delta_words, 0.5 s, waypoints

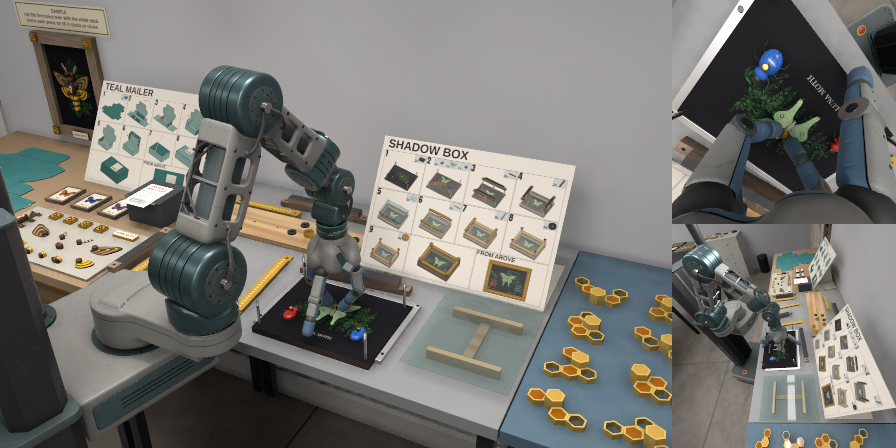R -33 803 1132, 0 100 0, -88 0 48, 12, tips 0 -16 157, 108 0 151, 0 15 157, -108 0 151. Base. Camera 846, -2 48 88, 100 4 0

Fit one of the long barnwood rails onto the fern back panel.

R up 8 open 3t500499500i509500493m500501501r491500493 B500500500
